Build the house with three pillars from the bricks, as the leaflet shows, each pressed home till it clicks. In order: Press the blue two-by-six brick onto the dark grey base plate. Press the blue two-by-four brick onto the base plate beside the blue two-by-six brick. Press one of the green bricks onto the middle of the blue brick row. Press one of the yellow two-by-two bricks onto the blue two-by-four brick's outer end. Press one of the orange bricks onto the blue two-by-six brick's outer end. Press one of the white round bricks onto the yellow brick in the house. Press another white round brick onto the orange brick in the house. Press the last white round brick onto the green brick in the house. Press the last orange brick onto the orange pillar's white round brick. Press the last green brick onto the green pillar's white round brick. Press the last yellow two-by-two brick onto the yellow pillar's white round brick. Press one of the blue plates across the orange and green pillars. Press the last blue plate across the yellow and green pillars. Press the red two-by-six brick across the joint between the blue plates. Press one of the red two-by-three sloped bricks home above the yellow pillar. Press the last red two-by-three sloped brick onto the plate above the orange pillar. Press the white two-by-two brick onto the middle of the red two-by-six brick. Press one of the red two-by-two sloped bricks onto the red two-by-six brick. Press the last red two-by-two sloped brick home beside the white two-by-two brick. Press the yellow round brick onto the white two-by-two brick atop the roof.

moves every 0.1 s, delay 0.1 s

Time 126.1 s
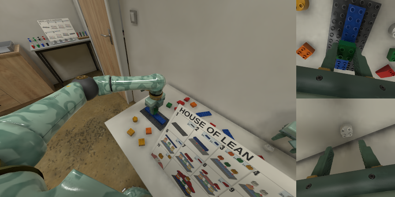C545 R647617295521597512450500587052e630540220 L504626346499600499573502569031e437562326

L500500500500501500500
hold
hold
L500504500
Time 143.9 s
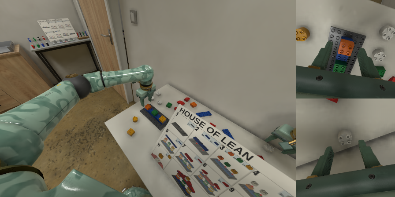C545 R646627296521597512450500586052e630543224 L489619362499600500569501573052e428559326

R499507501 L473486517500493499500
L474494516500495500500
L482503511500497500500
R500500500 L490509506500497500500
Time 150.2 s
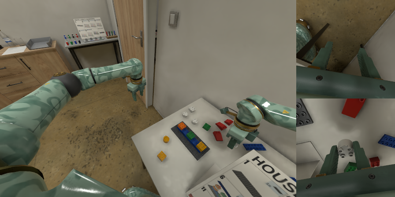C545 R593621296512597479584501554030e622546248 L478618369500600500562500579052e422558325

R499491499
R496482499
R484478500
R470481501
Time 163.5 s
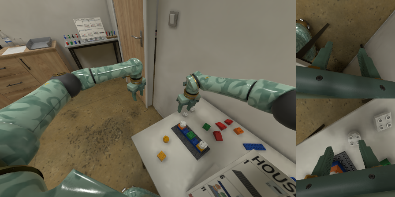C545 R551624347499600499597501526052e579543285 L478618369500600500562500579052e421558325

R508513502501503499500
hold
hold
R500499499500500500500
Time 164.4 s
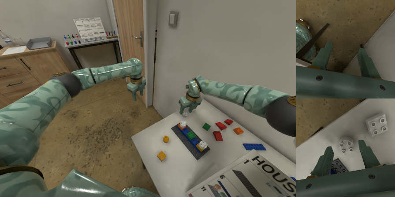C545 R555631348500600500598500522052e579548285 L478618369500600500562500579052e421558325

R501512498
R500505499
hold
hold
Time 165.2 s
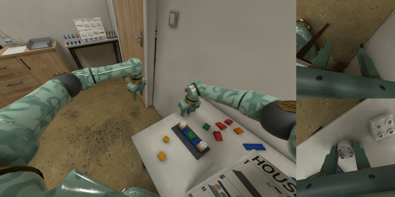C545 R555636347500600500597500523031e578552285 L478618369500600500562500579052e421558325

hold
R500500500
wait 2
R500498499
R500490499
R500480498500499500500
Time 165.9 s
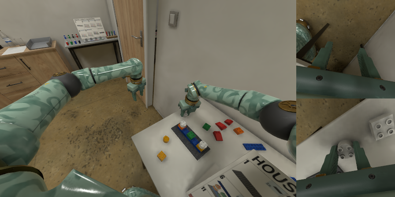C545 R555636347500600500597500523031e578552285 L478618369500600500562500579052e421558325

R499470494500497500500
R499464488500494500500
R498463477499492501500
R497466465499490501500
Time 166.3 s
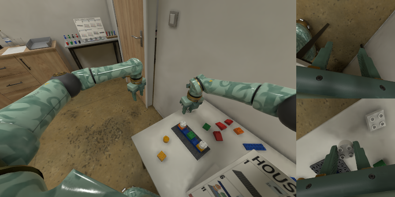C545 R555624345500600501596500527031e584543283 L478618369500600500562500579052e421558325

R496478455499489501500
R495490450498489500500
R495499451498490500500
R496504456498491500500
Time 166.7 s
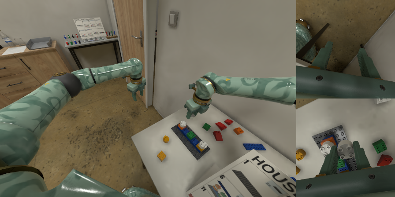C545 R553614327500600501591500542031e596532276 L478618369500600500562500579052e421558325

R496507464499493501500e513496489
R497509472499495501500
R498510482499497500500
R499509490
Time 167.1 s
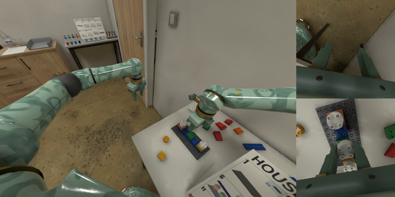C545 R552617312499600500586501551031e602531271 L478618369500600500562500579052e422558325

R500506496
R500502498
hold
R500499499500499500500
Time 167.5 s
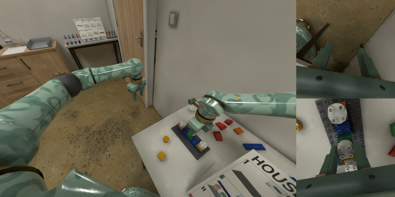C545 R552620310500600499585501552031e603532271 L478618369500600500562500579052e421558325

hold
hold
R500504500501501500500
R500509499501502500500
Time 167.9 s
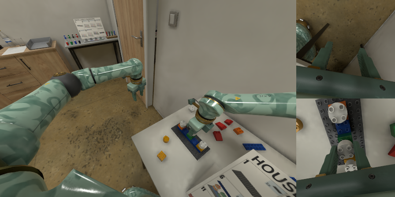C545 R552620310500600499585501553031e603532271 L478618369500600500562500579052e422558325

R500509499
R500505500
R500503500
R500502499
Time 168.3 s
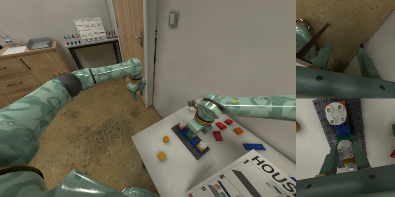C545 R552623310500600500586500551031e603534271 L478618369500600500562500579052e422558325

R500502499
R500503499
R500506499
R500509499
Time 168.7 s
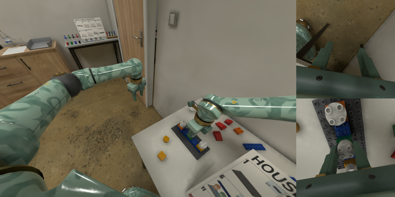C545 R552624310500600500586500551031e603535271 L478618369500600500562500579052e422558325

hold
hold
R500502499
R500499499
hold
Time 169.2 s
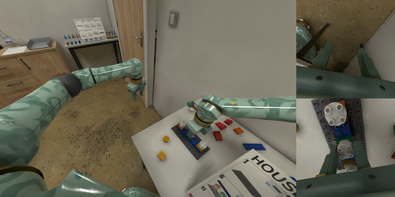C545 R552625310500600500586500551031e603535272 L478619369500600500562500579052e422558325

R500499500500500501521
hold
R500499500500500500500
hold
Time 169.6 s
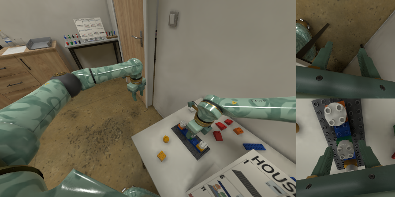C545 R552625310499600500586501551052e603535271 L478618369500600500562500579052e421558325

hold
hold
R501491499500499500500
R503481498500498500500
R511472496500494500500
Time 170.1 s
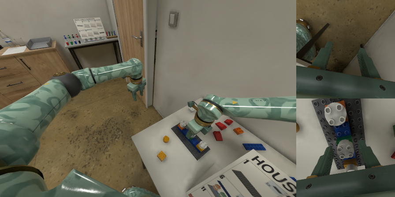C545 R552623310499600500585501552052e603534271 L478618369500600500562500579052e421558325

R521470494500488500500
R535476491500484500500
R545484488500481499500
R550493488499479499500
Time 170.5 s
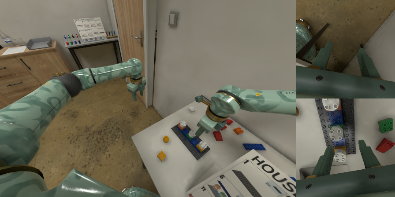C545 R561612307499600500576500564052e610526263 L478618369500600500562500579052e422558325

R552499490499477499500
R553501494499476499500e520505470
R553501499500476499500e516509475
R552502506500476499500e513513480
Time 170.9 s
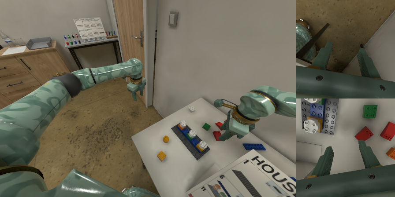C545 R583610304499600500551500586052e619525249 L478618369500600500562500579052e421558325

R550502512500476499500
R550503519499475499500
R547504523500476499500
R544511524500477499500
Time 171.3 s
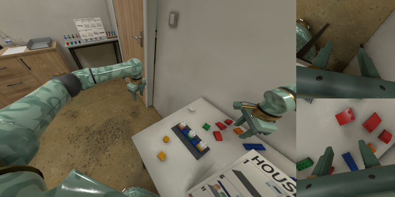C545 R604611309499600500518500598052e623529244 L478618369500600500562500579052e421558325

R541519523500479499500
R531527518500482499500
R519531512501485499500
R509528506501489499500
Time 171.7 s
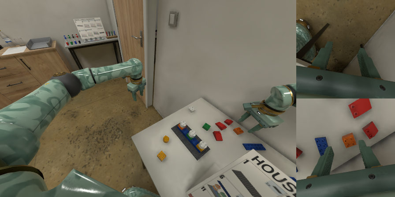C545 R622621318499600499485501599052e619538253 L478618369500600500562500579052e421558325

R503522503501493499500
R500512501501496499500
hold
hold
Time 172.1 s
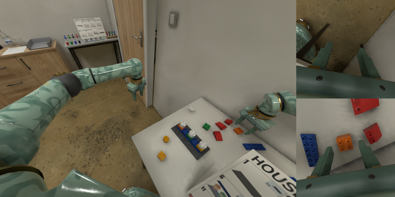C545 R624629320500600500476500597052e618542255 L478618369500600500562500579052e421558325

hold
R500511499
R500521498500499500500
R499518498
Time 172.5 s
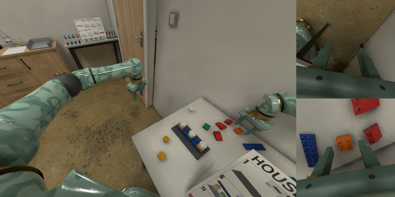C545 R624630320500600500475500597052e618543255 L478618369500600500562500579052e422558325

R499509500
R499503500
hold
hold
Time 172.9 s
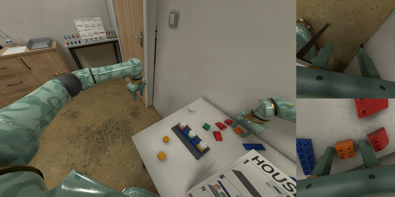C545 R624636319500600500474500597052e617547256 L478618369500600500562500579052e422558325

R500499499500500500460
R500499499500500500460
R500499500500500500468
hold
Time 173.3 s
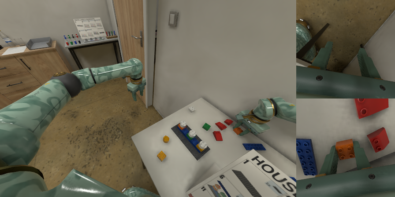C545 R624636319500600500474500597031e617546256 L478618369500600500562500579052e422558325

hold
R500500499
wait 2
R497491500500501500500
R492482500500503500500
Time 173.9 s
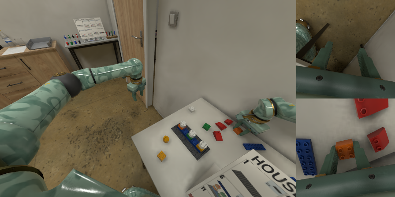C545 R624636319500600500474500597031e617547256 L478618369500600500562500579052e422558325

R481476501500508500500
R470476501500513500500
R460478502500517500500
R453480502500521501500
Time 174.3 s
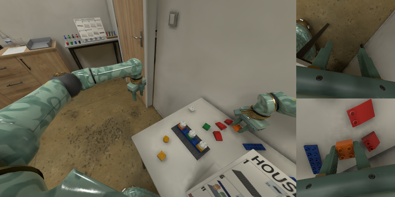C545 R614626320500600500489500599031e618539255 L478618369500600500562500579052e422558325

R450483502500524501500
R449486503500525501500
R448488503500526501500
R448490502500526501500e485492518
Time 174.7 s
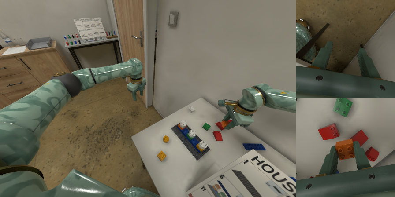C545 R596620321500600500519500598031e615535258 L478618369500600500562500579052e422558325

R448490503500527501500
R448490503500527500500
R448492503500526500500
R449493502500524501500
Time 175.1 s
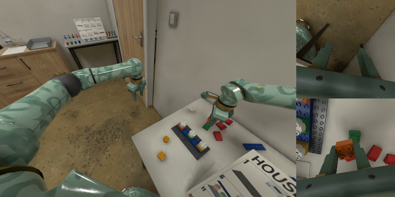C545 R571615322501600499559500580031e606532268 L478618369500600500562500579052e422558325

R452494502500521501500
R457496502500518501500
R464499502500514501500
R472501501500510500500
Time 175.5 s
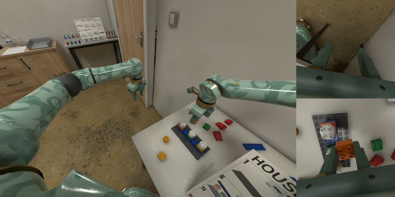C545 R553613323500600499579501561031e599533274 L478618369500600500562500579052e422558325

R481504500500507500500
R489505500501504500500
R495504500501502501500
hold
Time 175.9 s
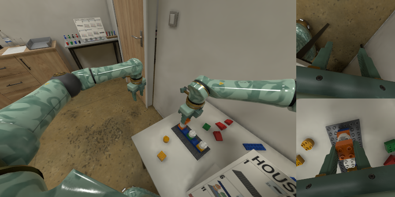C545 R544615324500600499586500552031e593535278 L478618369500600500562500579052e422558325

hold
hold
R500503499
R499507499
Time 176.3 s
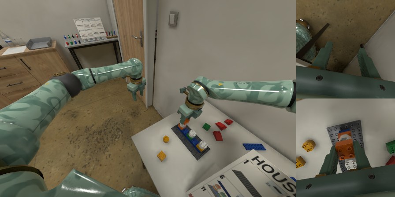C545 R544616323499600499586501551031e594535278 L478618369500600500562500579052e422558325

R499507499
R500504500
R500503500
hold
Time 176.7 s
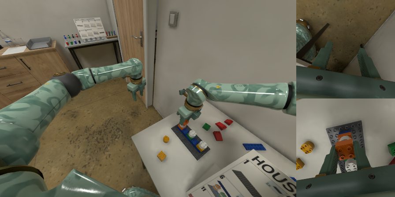C545 R544618324499600499586501551031e593537278 L478618369500600500562500579052e421558325

R500502499
R500503499
R500506499
R500509499
R500510499
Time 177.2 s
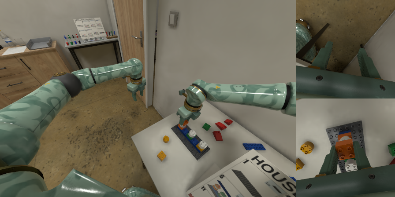C545 R544619324500600500586501551031e593537279 L478618369500600500562500579052e422558325

hold
hold
hold
R500502500
R500499500
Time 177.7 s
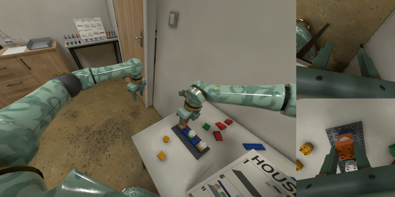C545 R544620324499600500586501551031e593538279 L478618369500600500562500579052e422558325

hold
R500499500500500500521
hold
hold
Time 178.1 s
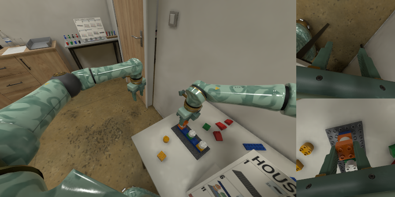C545 R544620324499600500586501551035e593538278 L478618369500600500562500579052e421558325

hold
hold
hold
R501491499
R503482497
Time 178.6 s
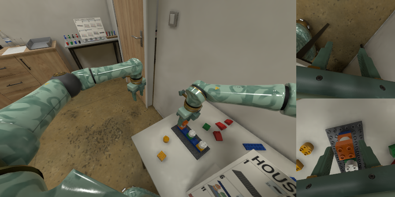C545 R544619324499600499586501551052e593538278 L478618369500600500562500579052e421558325

R509476493500498500500
R517474488500497500500
R528480481500496500500
R537490477499496499500
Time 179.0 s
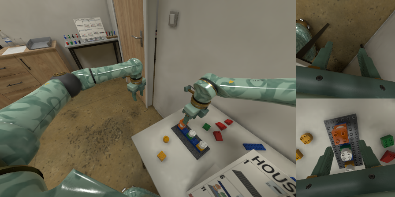C545 R549609320499600500584501554052e598531275 L478618369500600500562500579052e422558325

R542497484499495499500
R545499495500495500500
R544501510500495500500
R540505521500494499500
